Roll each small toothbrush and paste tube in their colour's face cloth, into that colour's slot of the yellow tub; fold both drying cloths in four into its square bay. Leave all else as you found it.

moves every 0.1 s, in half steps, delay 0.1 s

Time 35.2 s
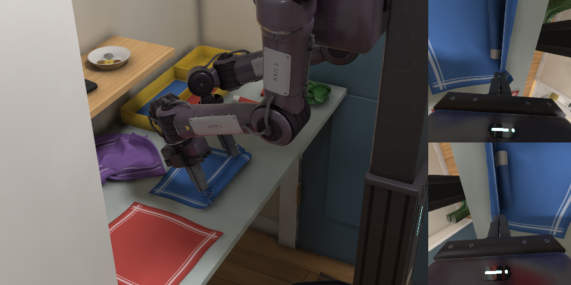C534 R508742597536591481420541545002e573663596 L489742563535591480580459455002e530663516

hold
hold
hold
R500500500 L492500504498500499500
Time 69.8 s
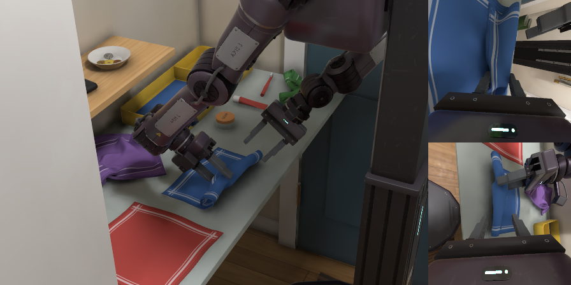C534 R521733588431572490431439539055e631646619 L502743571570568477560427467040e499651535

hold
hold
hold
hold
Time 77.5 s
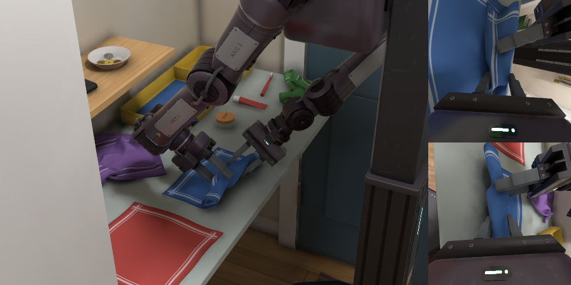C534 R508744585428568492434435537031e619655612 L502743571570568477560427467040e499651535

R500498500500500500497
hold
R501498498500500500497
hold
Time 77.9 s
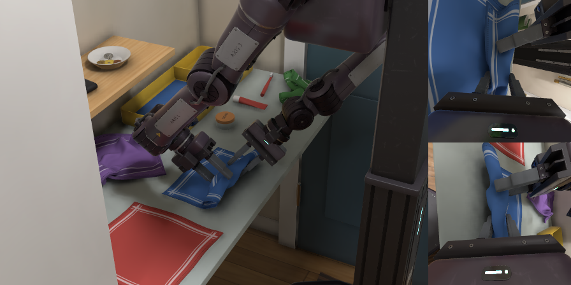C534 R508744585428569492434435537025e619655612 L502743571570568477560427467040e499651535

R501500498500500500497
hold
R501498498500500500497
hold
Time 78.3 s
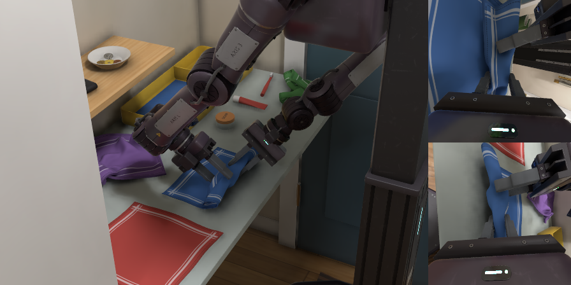C534 R508744585428569492434435537019e618655612 L502743571570568477560427467040e499651535

R503498499502500501497
hold
R501500498500500500497
hold
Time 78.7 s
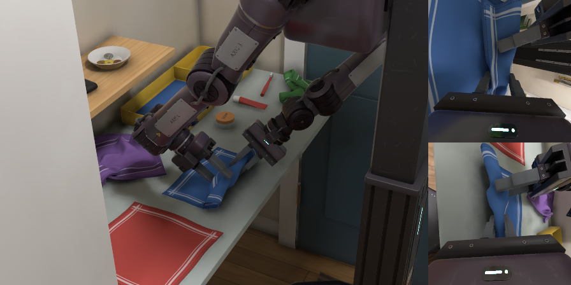C534 R508744585428569492434434536017e619655612 L502743571570568477560427467040e499651535

hold
hold
hold
hold
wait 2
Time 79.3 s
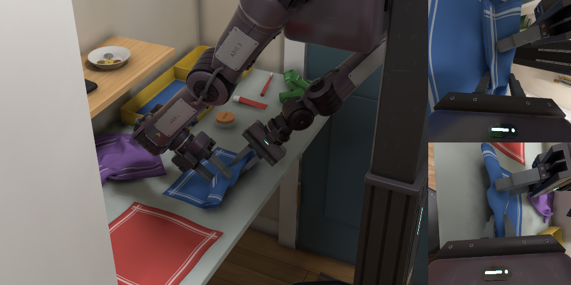C534 R508744585428569492434435536017e619655612 L502743571570568477560427467040e499651535

L503498499502500501513
hold
R501498498 L503498499500500500500
hold
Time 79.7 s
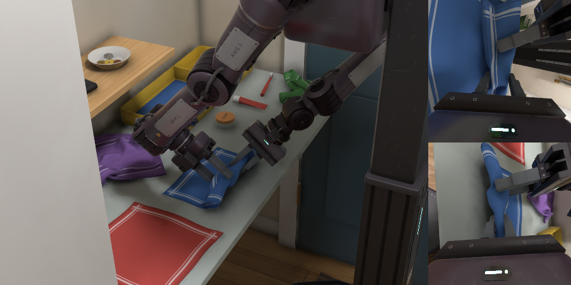C534 R508744585428569492434435536016e619655612 L502743571570568477560427467051e499651535

R500500500500500500497
hold
hold
R503498499
hold
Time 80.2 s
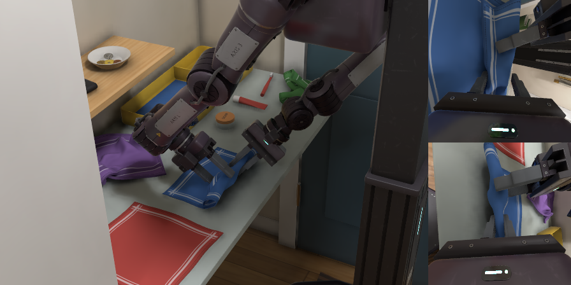C534 R508744585428569492434435537016e618655612 L502743571570568477560427467053e499651535

hold
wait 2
L489488501
L477478501
L472480489
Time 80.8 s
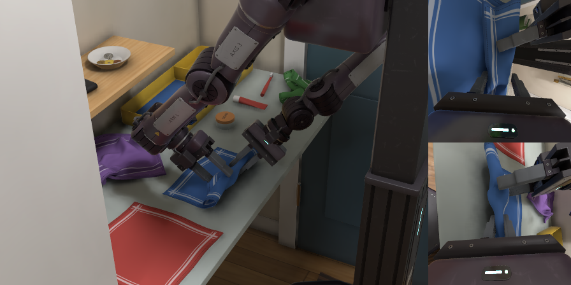C534 R508744585428569492434435537016e619655612 L499740572570568477560427467053e497650535

L476488476e475490492
L479492466e474492488
L480494462e473492485
L482496463e478492485
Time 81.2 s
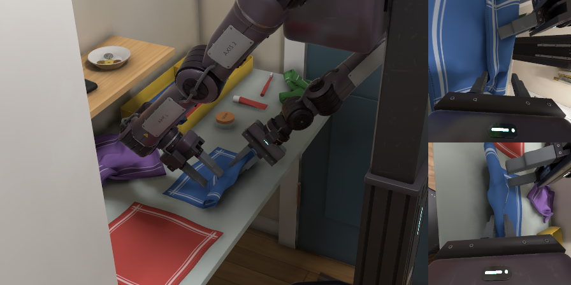C534 R508744585428569492434435537016e619656612 L494739565570568477560427467053e492648533

L481498465
L480506471499498504500
R501498498498500499500 L477512480500496508500
R503498499496500492500 L475512486501494509500e511514485
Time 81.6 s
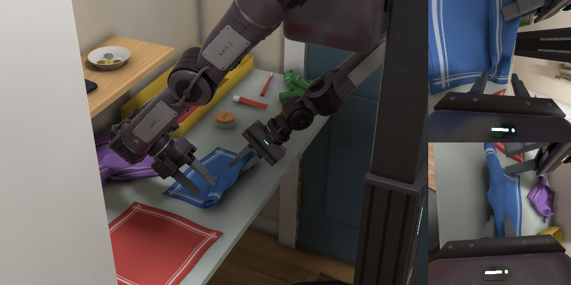C534 R508744585428569491433435537016e619655612 L489740559568570478563429468053e490648529

R503500499492500485500 L472510489503494511500e513514485
R503500497488500479500 L471508491506496514500
R503498497483500474500 L470504495507496517500
R503498499482500469500 L471502497507498517500
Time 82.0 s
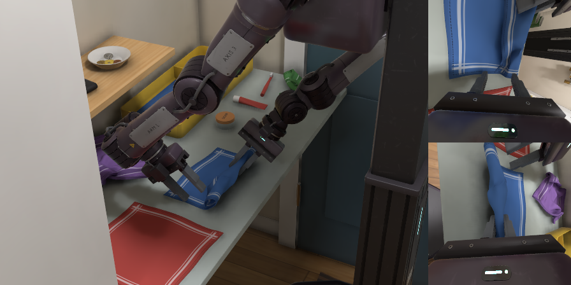C534 R508744585440578485425450542016e617656614 L482742558561577484571437468053e493652526

R505500497484500470500 L470498501509500518500e531520489
R505498497484500472500 L470496503511500520500e543524490
R505498497484500472500 L471494506512500521500e541522490
R505498497484500470500 L472488508514502523500e541520490
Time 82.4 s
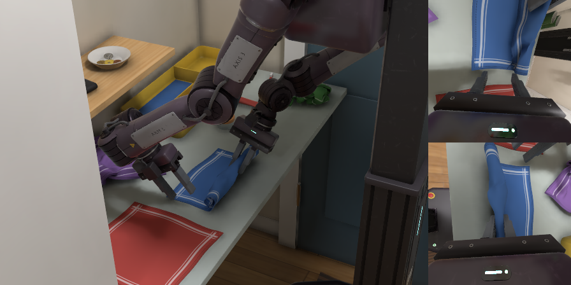C534 R509744584458587475416473547017e612658614 L475742558549586490579451464053e502656523

R505500497482498469500 L474484511514504523500e543518488
R505500497482498469500 L476480511514506523500e543516488
R505500497484500470507 L477474514514506523500e542516486
R503500497484500470500 L479468514515506526500e541514483
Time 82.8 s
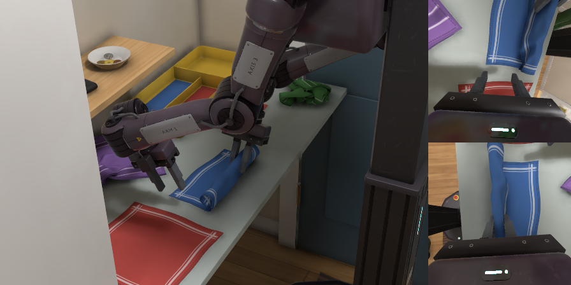C534 R510745584479591464413499549018e601662609 L469738561533594498585470456053e512660521

R503498497482500469500 L484466512515506526500e541514475
R505498497482500469500 L501478503512504523500e546514460
R505500497484500472500 L519492493511500520500e549514436
R505500497484498472500 L533498487514500523500e552510399
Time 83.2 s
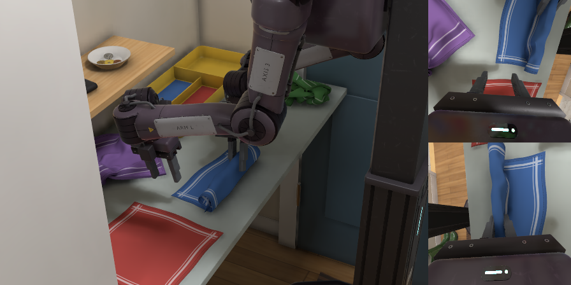C534 R510745584499588452416525548018e585664606 L469733562515599507587490452053e523664512

R506498495484498470500 L543496484516500528500
R503498497484500470500e412488508 L546496485516500528500
R501498503485500472500e416484487 L543496488517500526500
R504498499485500472500e420480488 L543496488516500528500
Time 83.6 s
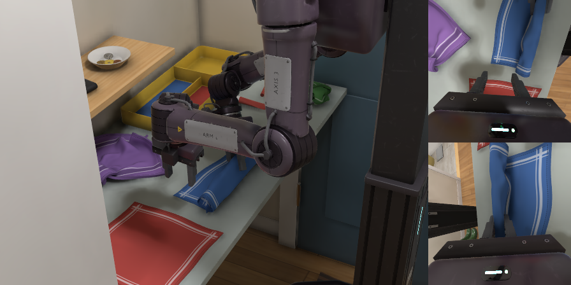C534 R511745584518579442424548543018e566662605 L478732559495598519587514452053e529660481

R507500492484498472500 L544496486516500528500
R506500495486498477500 L546496487518500529500
R504498501491500482500 L547496489518500531500
R506498502495502490500 L549498496518500531500
